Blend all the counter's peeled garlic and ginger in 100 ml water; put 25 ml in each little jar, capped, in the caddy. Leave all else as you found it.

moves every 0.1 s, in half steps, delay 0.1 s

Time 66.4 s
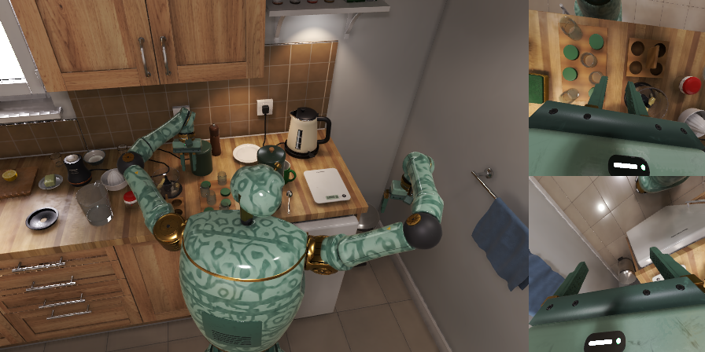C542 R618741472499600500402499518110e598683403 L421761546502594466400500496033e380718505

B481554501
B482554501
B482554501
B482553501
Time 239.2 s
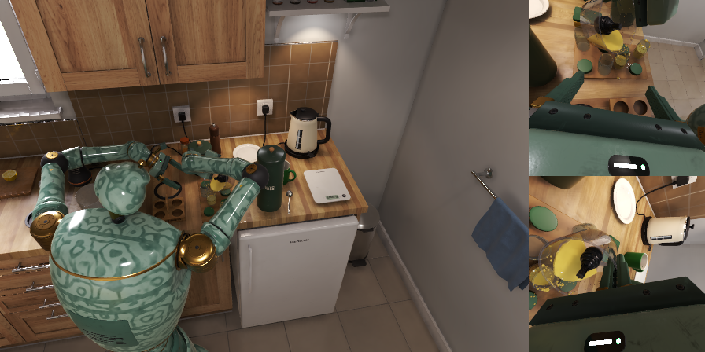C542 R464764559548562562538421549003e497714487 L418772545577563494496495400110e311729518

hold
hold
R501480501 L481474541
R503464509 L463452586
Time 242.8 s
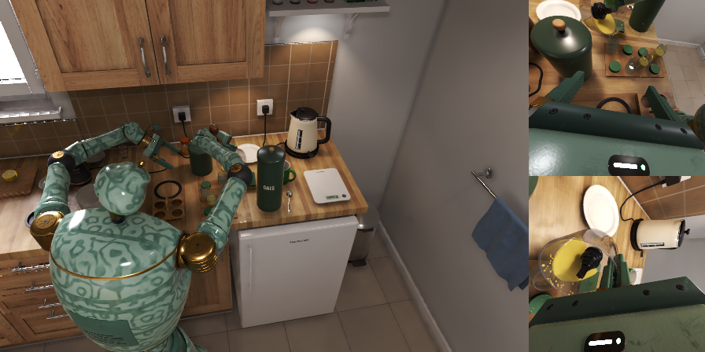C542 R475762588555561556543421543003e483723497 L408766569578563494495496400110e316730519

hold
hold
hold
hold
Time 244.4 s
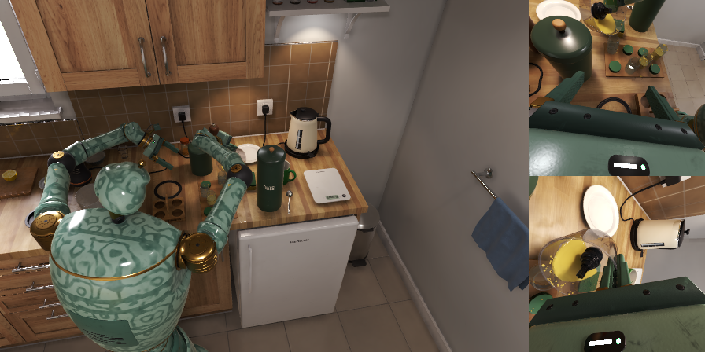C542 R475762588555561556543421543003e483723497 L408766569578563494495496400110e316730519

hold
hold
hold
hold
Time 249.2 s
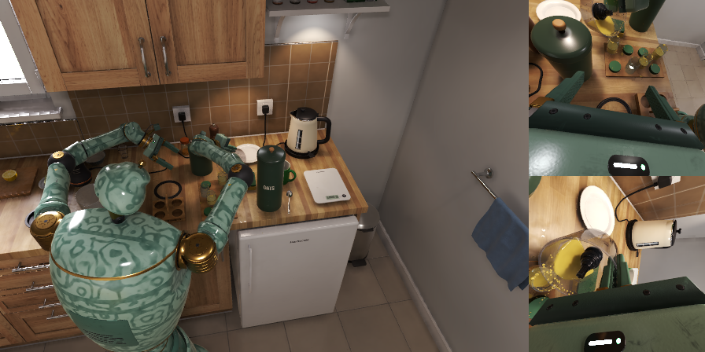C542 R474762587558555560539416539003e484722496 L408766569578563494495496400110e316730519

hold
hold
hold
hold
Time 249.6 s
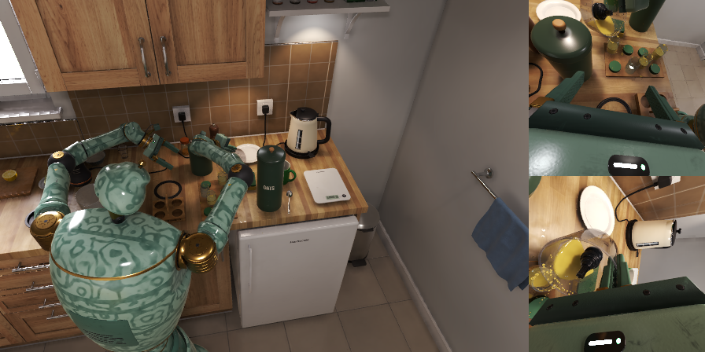C542 R474762587558555560539416539003e484722496 L408766569578563494495496400110e316730519

hold
hold
hold
hold
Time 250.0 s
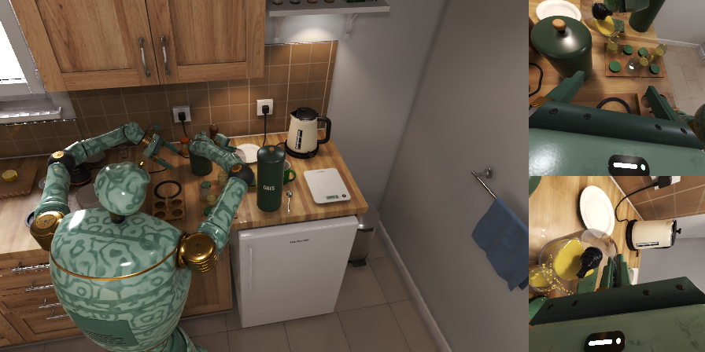C542 R474762587558555560539416539003e484722496 L408766569578563494495496400110e316730519

hold
hold
hold
hold
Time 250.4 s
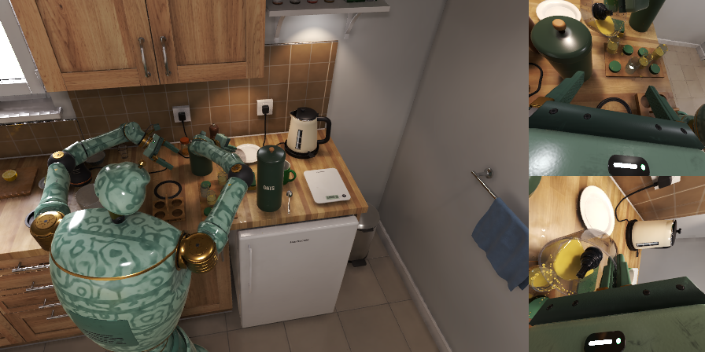C542 R474762587558555560539416539003e484722496 L408766569578563494495496400110e316730519

hold
hold
hold
hold
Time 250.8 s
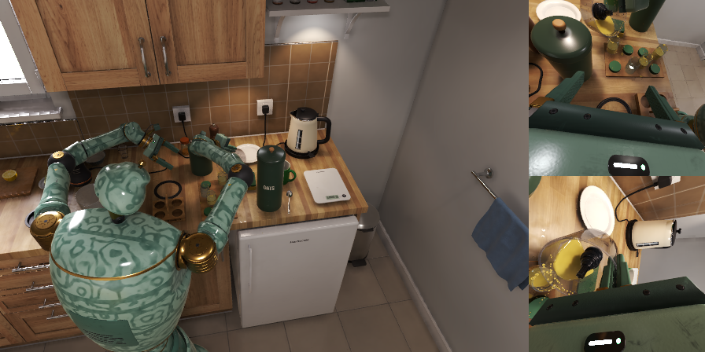C542 R474762587558555560539416539003e484722496 L408766569578563494495496400110e316730519

hold
hold
hold
hold
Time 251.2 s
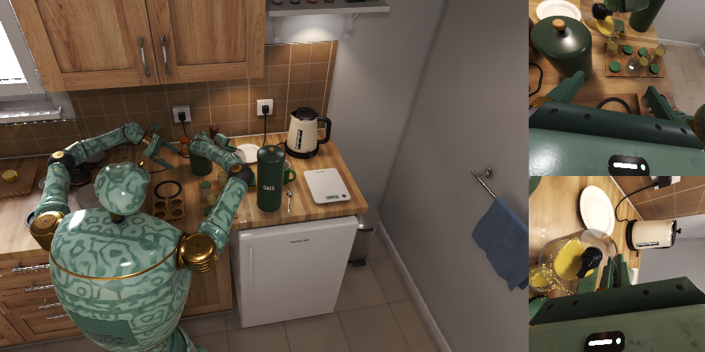C542 R474762587558555560539416539003e484722496 L408766569578563494495496400110e316730519

hold
hold
hold
hold
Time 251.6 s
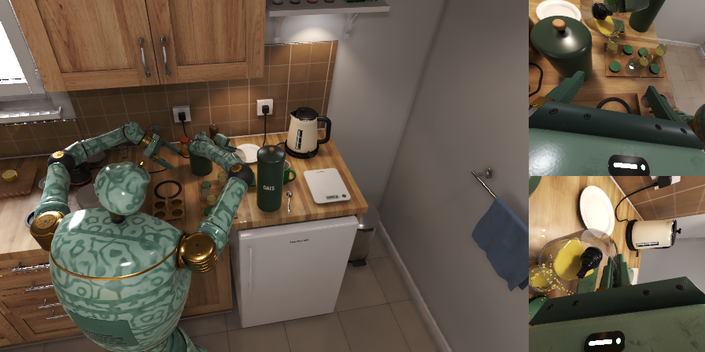C542 R474762587558555560539416539003e484722496 L408766569578563494495496400110e316730519

hold
hold
hold
hold
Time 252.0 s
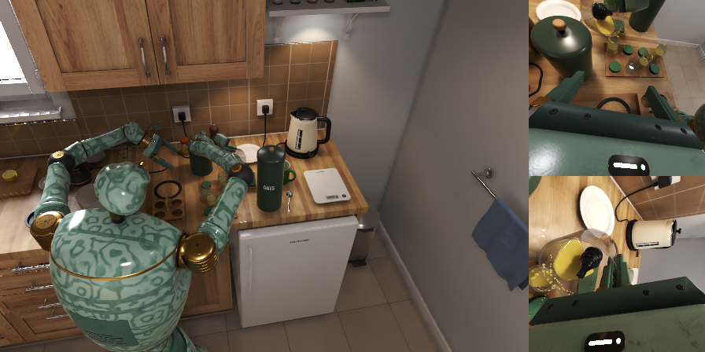C542 R474762587558555560539416539003e484722496 L408766569578563494495496400110e316730519

hold
hold
hold
hold
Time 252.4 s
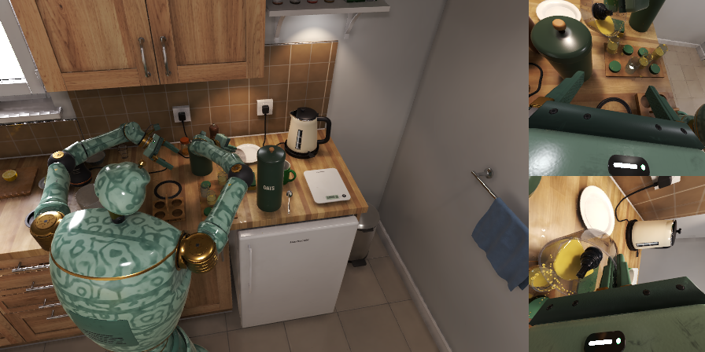C542 R474762587558555560539416539003e484722496 L408766569578563494495496400110e316730519

hold
hold
hold
hold
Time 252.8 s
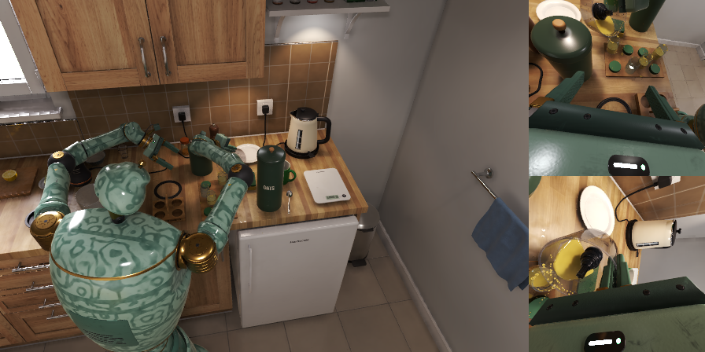C542 R474762587558555560539416539003e484722496 L408766569578563494495496400110e316730519

hold
hold
hold
hold
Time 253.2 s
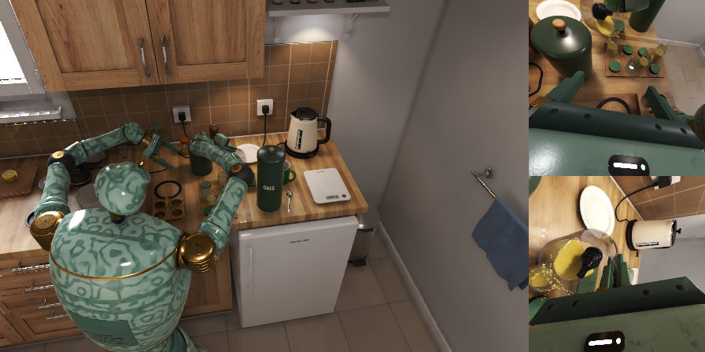C542 R474762587558555560539416539003e484722496 L408766569578563494495496400110e316730519

hold
hold
hold
hold
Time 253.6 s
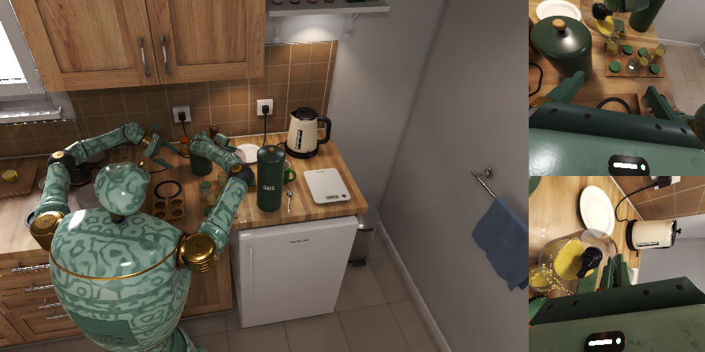C542 R474762587558555560539416539003e484722496 L408766569578563494495496400110e316730519

hold
hold
hold
hold
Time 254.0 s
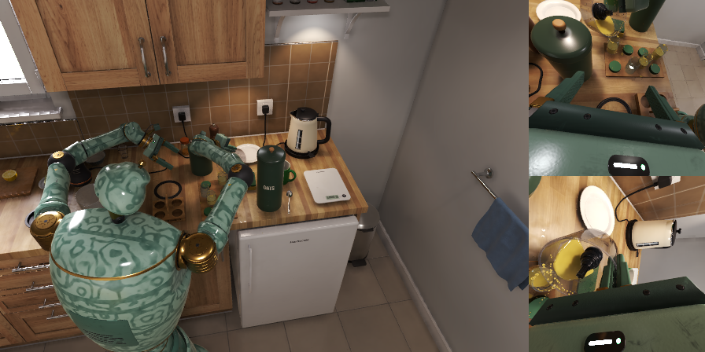C542 R474762587558555560539416539003e484722496 L408766569578563494495496400110e316730519

hold
hold
hold
hold
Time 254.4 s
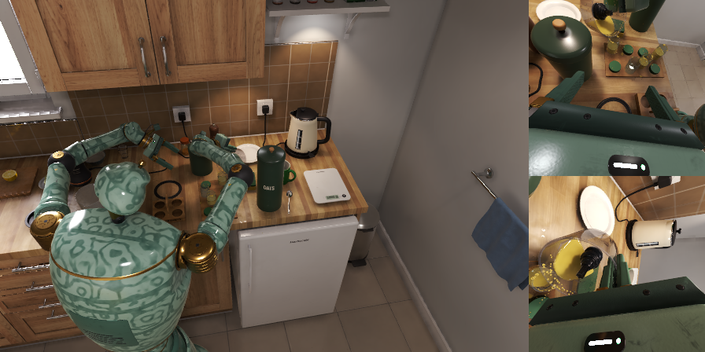C542 R474762587558555560539416539003e484722496 L408766569578563494495496400110e316730519

hold
hold
hold
hold
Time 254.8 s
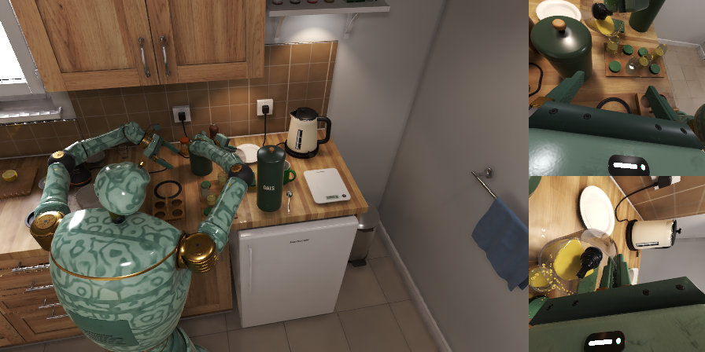C542 R474762587558555560539416539003e484722496 L408766569578563494495496400110e316730519

hold
hold
hold
hold
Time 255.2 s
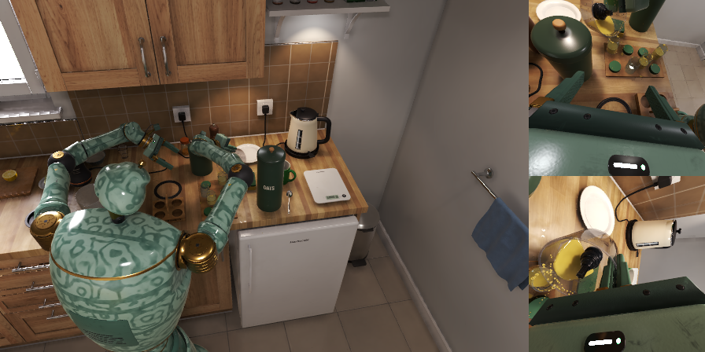C542 R474762587558555560539416539003e484722496 L408766569578563494495496400110e316730519

hold
hold
hold
hold
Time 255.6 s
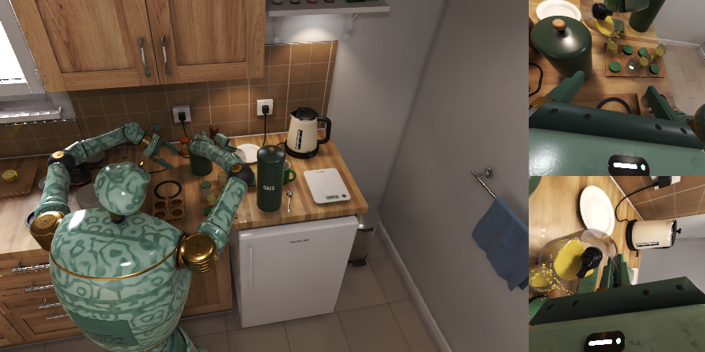C542 R474762587558555560539416539003e484722496 L408766569578563494495496400110e316730519

hold
hold
hold
hold
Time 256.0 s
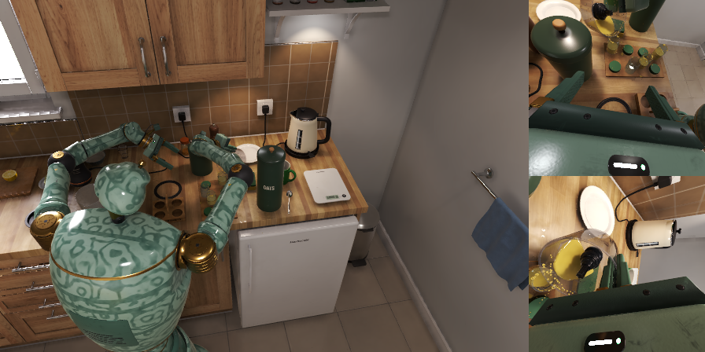C542 R474762587558555560539416539003e484722496 L408766569578563494495496400110e316730519

hold
hold
hold
hold
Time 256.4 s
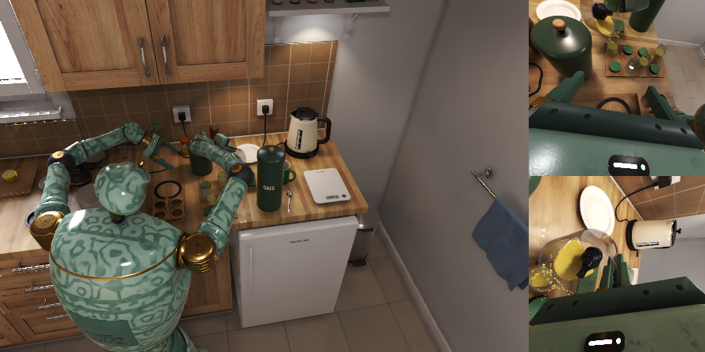C542 R474762587558555560539416539003e484722496 L408766569578563494495496400110e316730519

hold
hold
hold
hold
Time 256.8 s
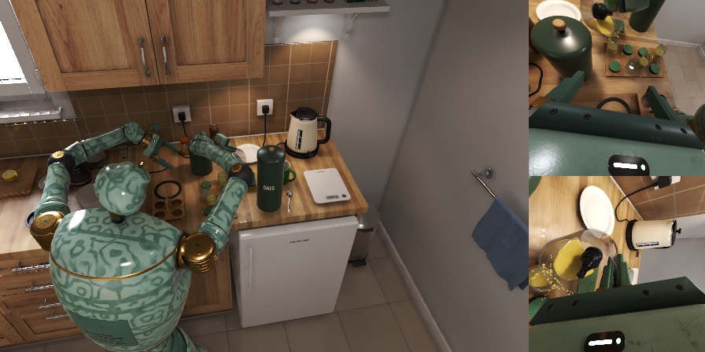C542 R474762587558555560539416539003e484722496 L408766569578563494495496400110e316730519

hold
hold
hold
hold
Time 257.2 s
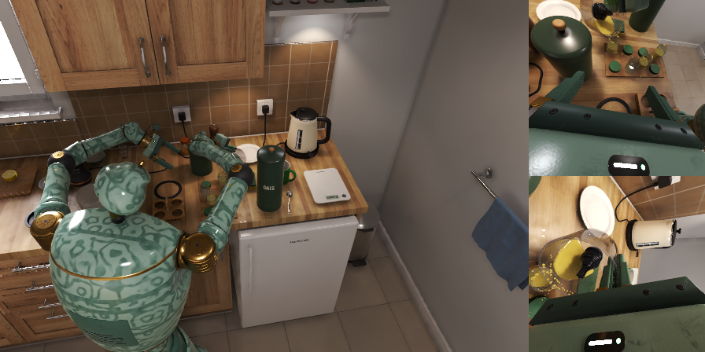C542 R474762587558555560539416539003e484722496 L408766569578563494495496400110e316730519

hold
hold
hold
hold
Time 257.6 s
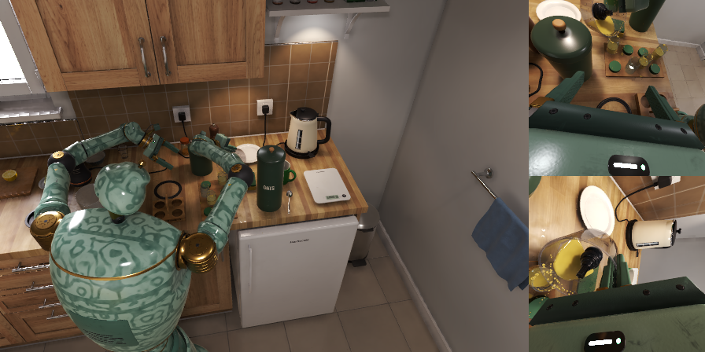C542 R474762587558555560539416539003e484722496 L408766569578563494495496400110e316730519

hold
hold
hold
hold
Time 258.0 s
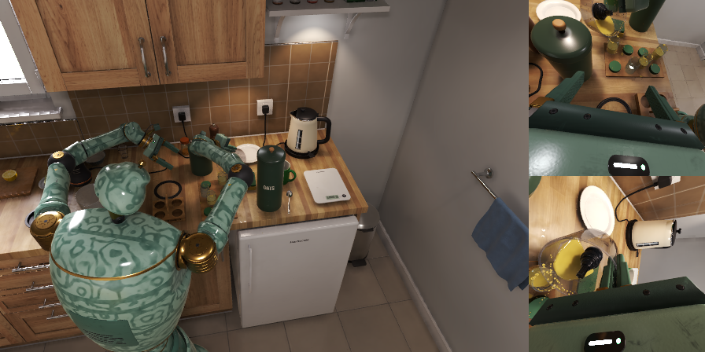C542 R474762587558555560539416539003e484722496 L408766569578563494495496400110e316730519

hold
hold
hold
hold
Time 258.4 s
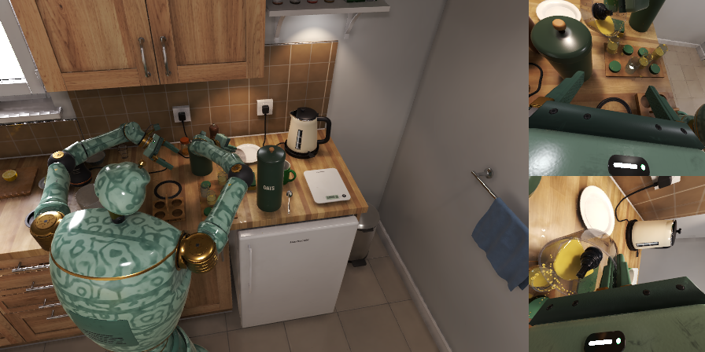C542 R474762587558555560539416539003e484722496 L408766569578563494495496400110e316730519

hold
hold
hold
hold
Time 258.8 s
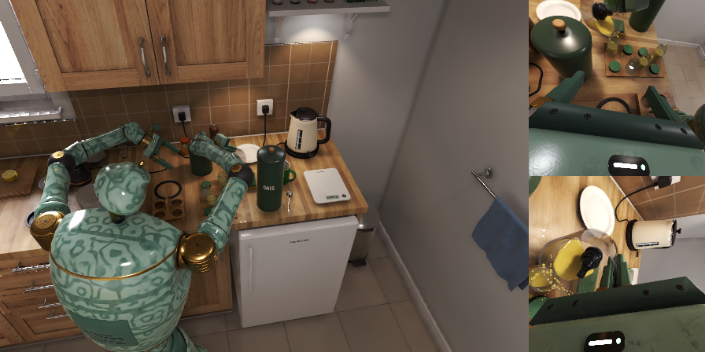C542 R474762587558555560539416539003e484722496 L408766569578563494495496400110e316730519

hold
hold
hold
hold
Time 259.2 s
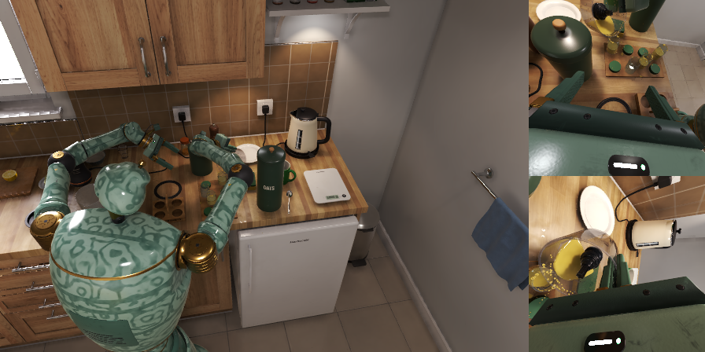C542 R474762587558555560539416539003e484722496 L408766569578563494495496400110e316730519

hold
hold
hold
hold
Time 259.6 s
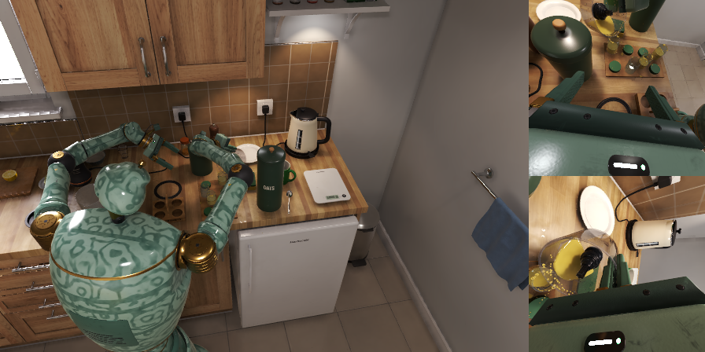C542 R474762587558555560539416539003e484722496 L408766569578563494495496400110e316730519

hold
hold
hold
hold
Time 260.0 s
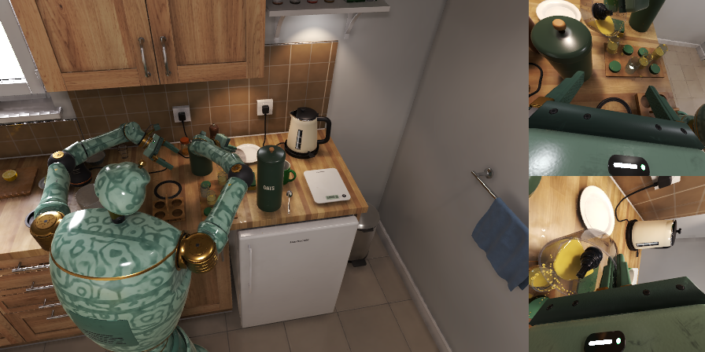C542 R474762587558555560539416539003e484722496 L408766569578563494495496400110e316730519

hold
hold
hold
hold
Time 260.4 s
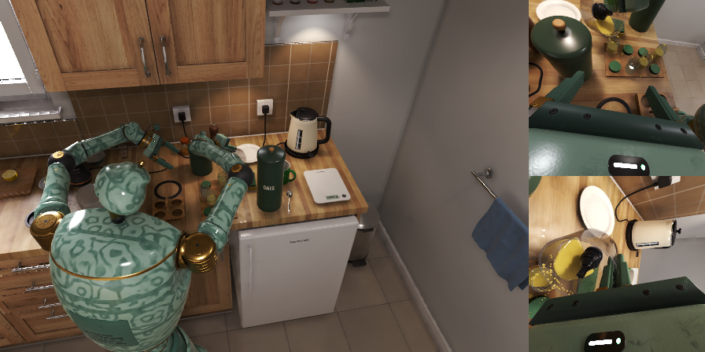C542 R474762587558555560539416539003e484722496 L408766569578563494495496400110e316730519

hold
hold
hold
R497480494 L451498478500528500500
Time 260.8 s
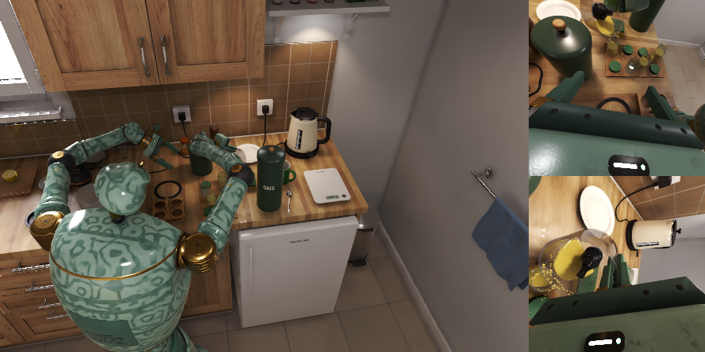C542 R474762587558555560539416539003e484722496 L408766569578563494495496400110e316730519

R493464490 L410498462501552501500
R485458484500498500500 L424496468500544500500
R479464478 L471496484
R478470474500498500500
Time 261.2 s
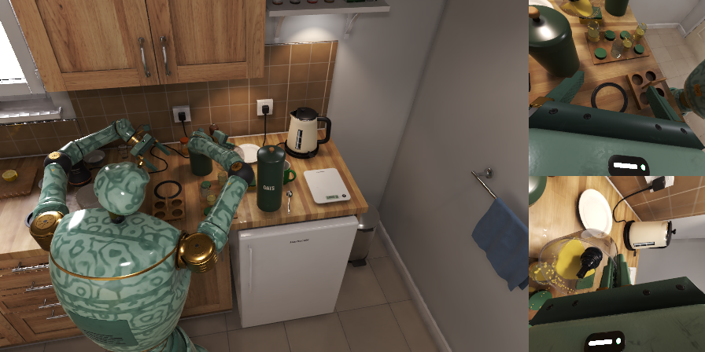C542 R471755584558555560538416539003e485718495 L395766564573563474470496405110e314730519

R475478471500498500500
R468482470500496500500 L499500499
R465486467500496500500e502478493
R465492464500496500500e497476491
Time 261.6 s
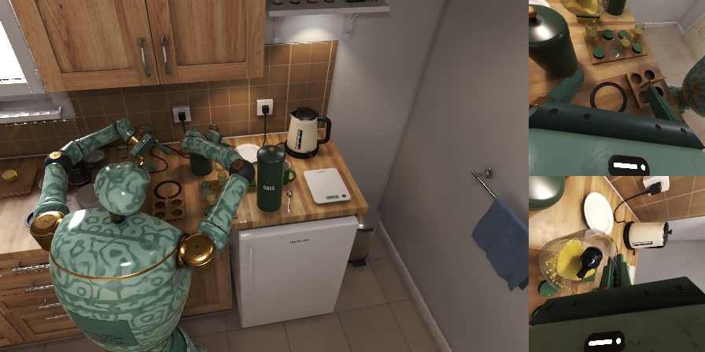C542 R465751578556555562537417541003e485714494 L395766564573563474470495405110e314730519

R467498465
R468502467500498500500
R469512468499496501500
R474516473
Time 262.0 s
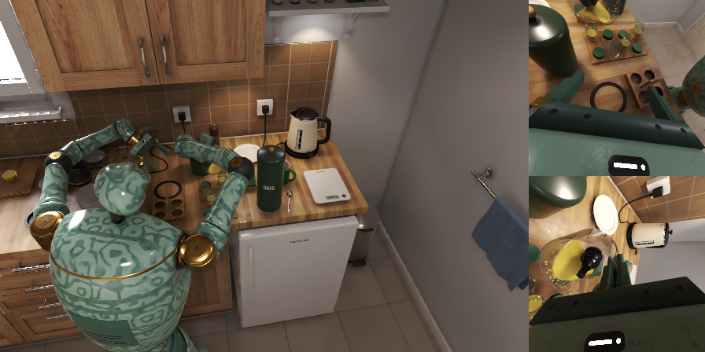C542 R459753571554555563536417542003e485711493 L395766564573563474470495405110e314730519

R478522477500498500500
R483528483
R489532488
R494522494
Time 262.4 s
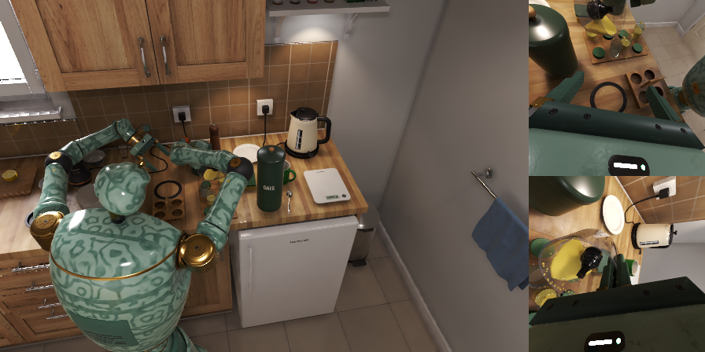C542 R455758568554555564536417542003e484712494 L395766564573563474470495405110e314730519

R499508496
hold
hold
hold
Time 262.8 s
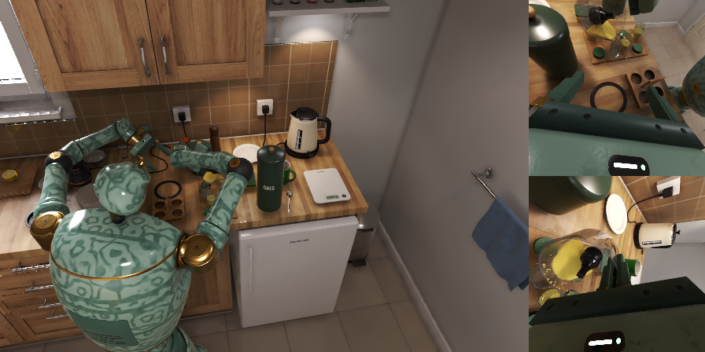C542 R455760568554555563536417542003e484713494 L395766564573563474470495405110e314730519

hold
hold
hold
hold
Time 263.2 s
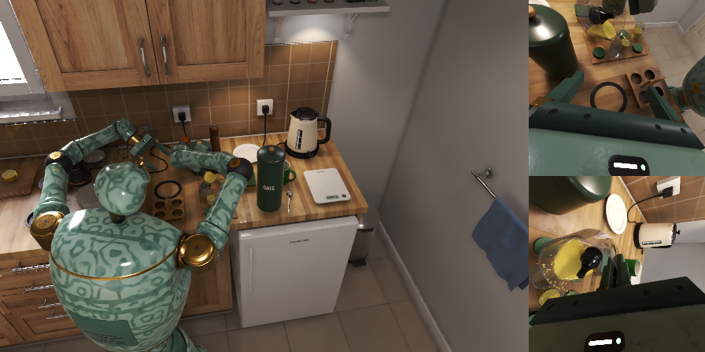C542 R455760568554555563536417542003e484713494 L395766564573563474470495405110e314730519

hold
hold
hold
hold
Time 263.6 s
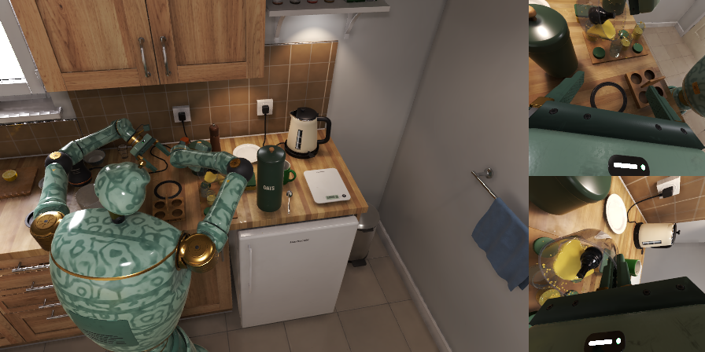C542 R455760568554555563536417542003e484713494 L395766564573563474470495405110e314730519

hold
hold
hold
hold
